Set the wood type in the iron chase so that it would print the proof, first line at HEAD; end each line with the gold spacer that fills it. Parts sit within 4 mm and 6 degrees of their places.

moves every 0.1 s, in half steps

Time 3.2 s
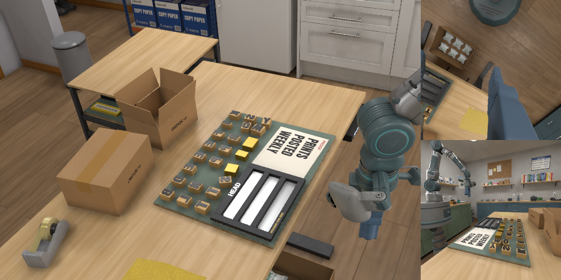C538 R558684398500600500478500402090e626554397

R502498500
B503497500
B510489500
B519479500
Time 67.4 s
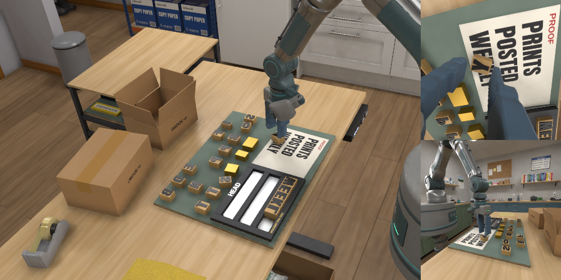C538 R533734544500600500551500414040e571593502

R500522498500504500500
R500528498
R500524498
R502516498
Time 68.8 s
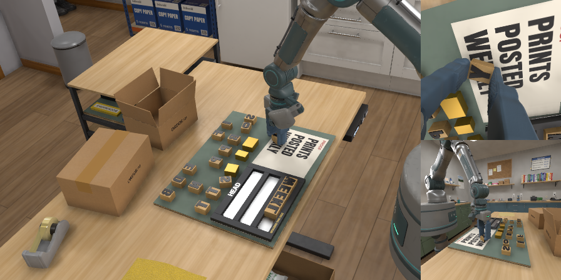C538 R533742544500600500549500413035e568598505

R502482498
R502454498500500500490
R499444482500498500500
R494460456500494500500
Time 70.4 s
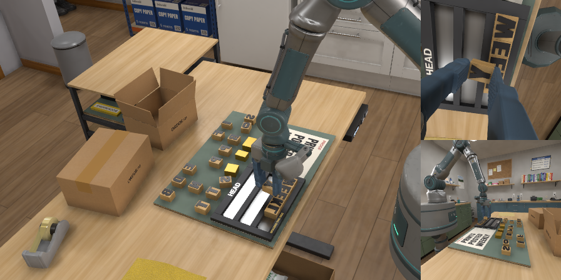C538 R521732477500600501581500441035e557581463

R485506399498482500500
R488510421498486500500
R493510450498492502500
hold
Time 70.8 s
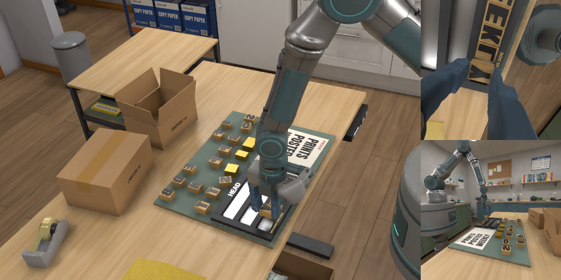C538 R518734459500600501586500450035e554582453

R502500498
hold
hold
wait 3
R502498502
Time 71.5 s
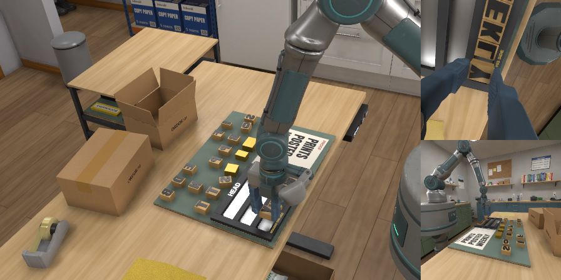C538 R518734459500600500586500450035e554582453

hold
hold
hold
R502508500
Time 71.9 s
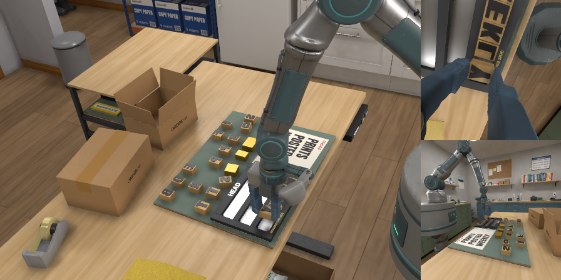C538 R518734459500600500586500450035e554582453

R502520500
R500524500
R502518500
R504510502500500500500
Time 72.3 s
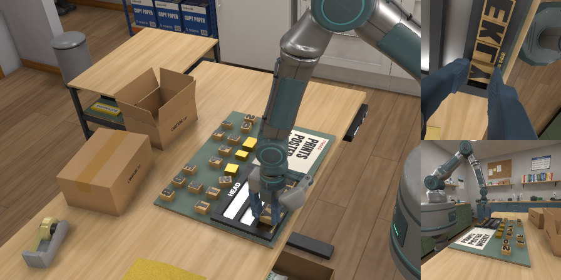C538 R518739459500600500586500450035e551585453

R506506506
hold
hold
R502498502
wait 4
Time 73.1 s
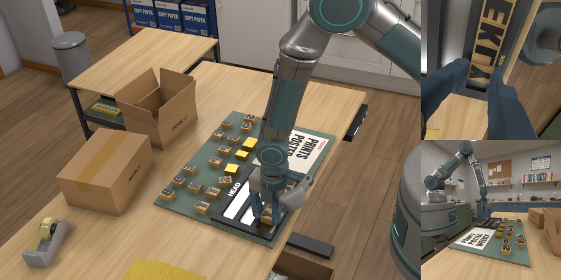C538 R518740460500600500586500450035e550586454

R502498500500500500510
R502498500500500500505
hold
hold
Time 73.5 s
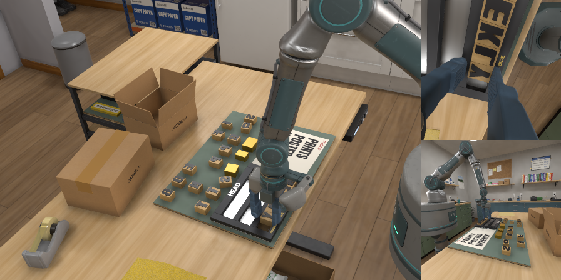C538 R519740460500600500586500450040e550586454

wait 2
R502496500
R504494500
R504484500
R504468498
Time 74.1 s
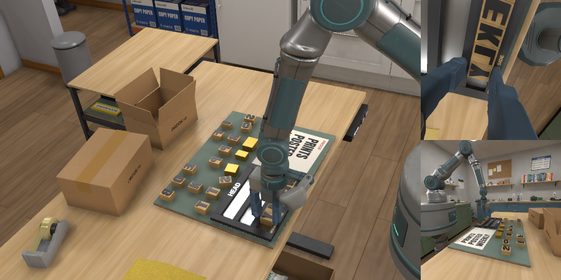C538 R519739460500600500586500450040e551585454

R501462512
R496472538
R488484567
R481490589
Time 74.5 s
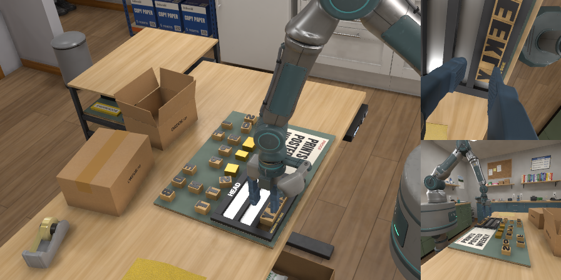C538 R518733467500600500586500450040e555582458

R477492601500502500500
R479494603
R479496603
R479498601
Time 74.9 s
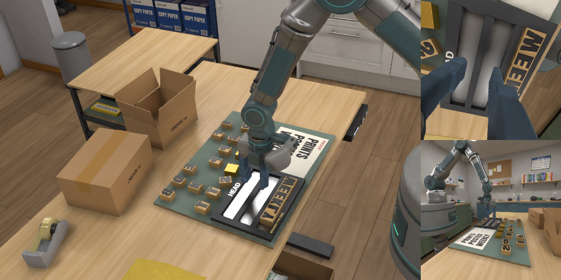C538 R513732489500600499586499449040e556585471

R479498601
R479498603502502500500
R477498603
R477500601
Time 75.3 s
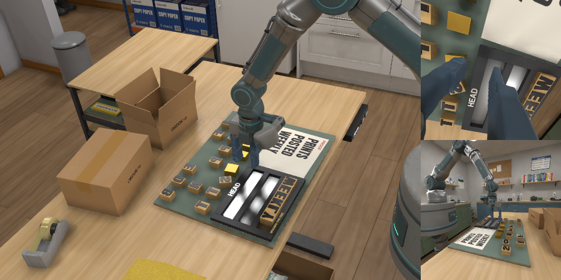C538 R508732512500600499586499448040e556591483

R483504589
R488508569
R492508542
hold
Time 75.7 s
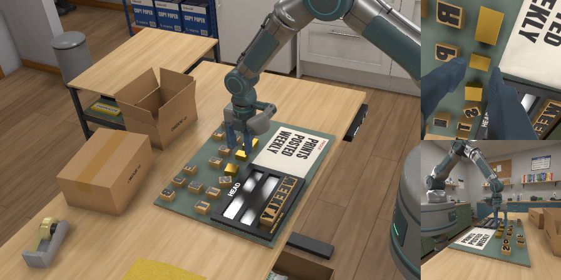C538 R505734527500600499585499448040e556598491

R500498502
hold
hold
hold
hold
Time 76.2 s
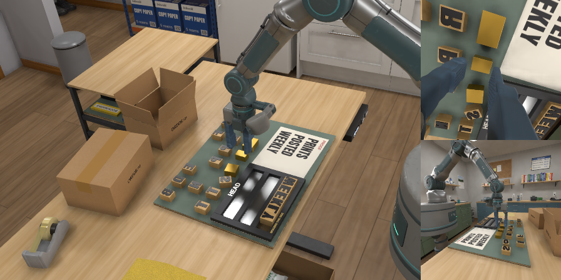C538 R505734528500600500586500448040e556599491

R502496494
hold
hold
hold
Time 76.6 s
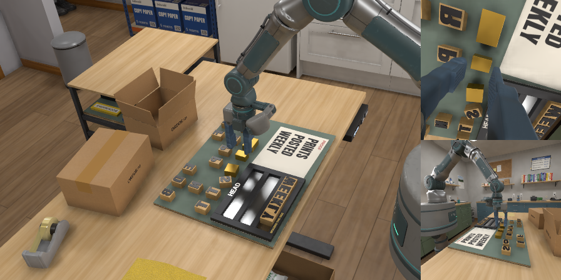C538 R505734527500600500586500448040e556598491

R502512498
R502526498502498500500
R502530498502496500500
R502524498
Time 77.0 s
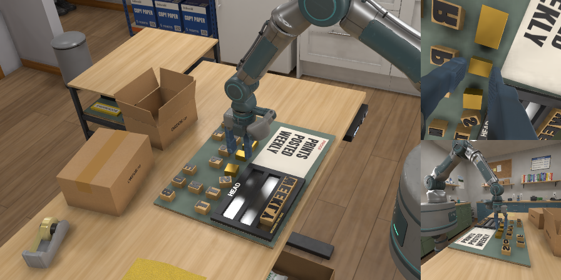C538 R505739527500600500586500449040e554601492

R502518498
R502512500
hold
hold
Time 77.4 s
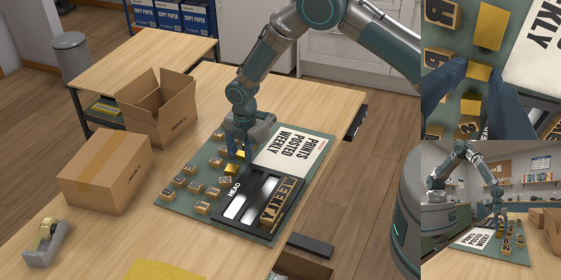C538 R505742528500600500586500450040e553604492

hold
hold
R500498498500500500489
hold
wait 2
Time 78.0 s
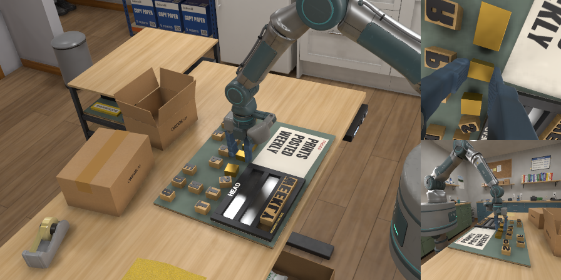C538 R505742528500600500586500450035e553604492

R502492498
R502468498
R502446494500500502490
R505446474
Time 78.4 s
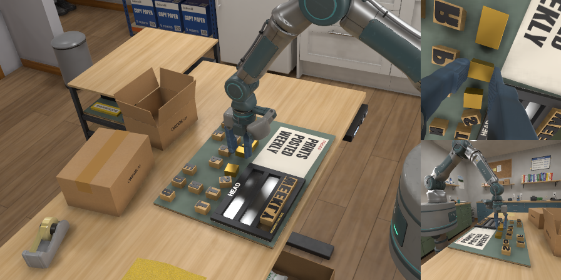C538 R505737527500600500586500450035e555600491

R509464447
R510480423
R513488407
R515492399
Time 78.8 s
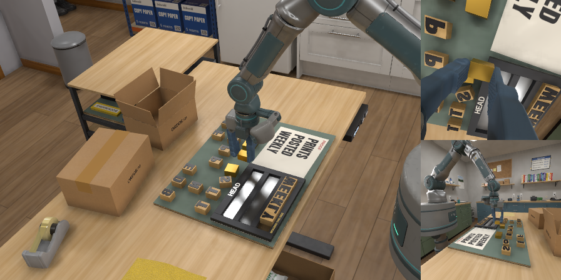C538 R507732513499600501586501450035e556591483

R517496399
R517498401
R515498401
R515498401
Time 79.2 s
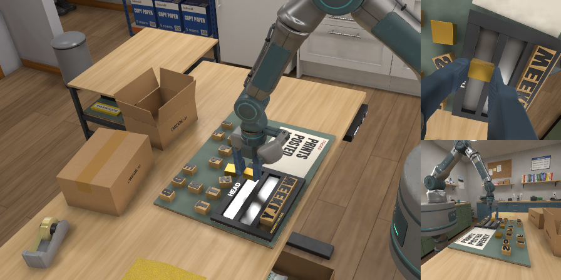C538 R509732492499600501586501450035e555586471

R515498401
R515498401
R515498401
R517500401
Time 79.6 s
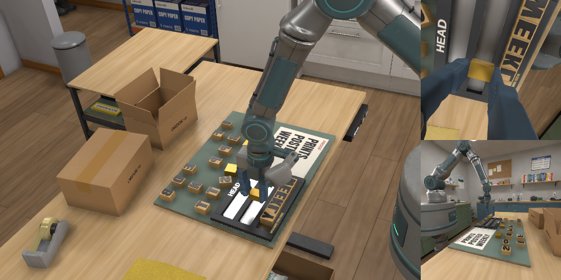C538 R512732471500600501586501450035e554583459

R515502405
R512506423
R509510445
R506508472
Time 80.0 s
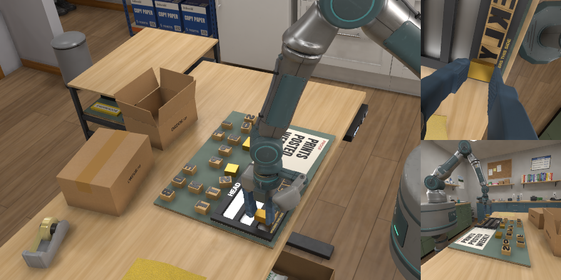C538 R514734454500600501586501450035e553582449

hold
hold
hold
hold
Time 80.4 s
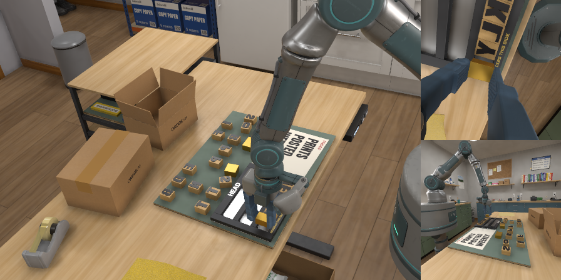C538 R514734453500600500586501450035e552583448

hold
hold
R502498502
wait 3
R502506502
R502516502
R502516502
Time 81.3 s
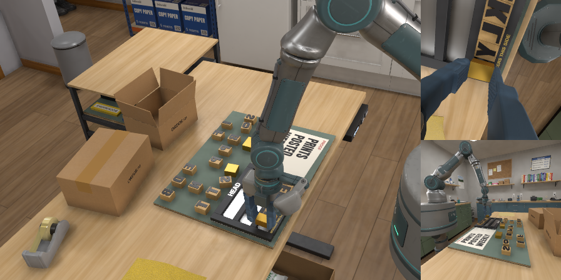C538 R515736454500600500586500450035e551584449

R504510502
R504508502500500500500
R502510502
R500508500
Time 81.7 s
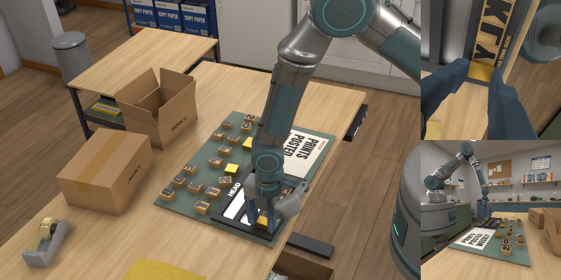C538 R515739454500600500586500450035e549586449

R502504500
hold
R502498500
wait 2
R502498500500500500510
R502498500500500500505
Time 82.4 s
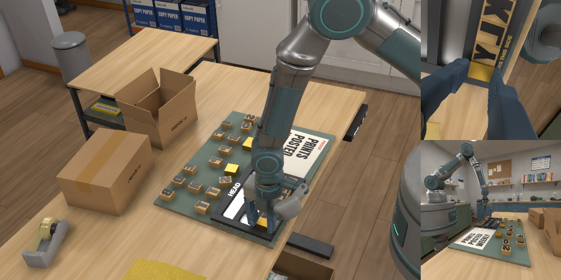C538 R515740454500600500586500450035e549587449

hold
hold
R502496500
R504494500
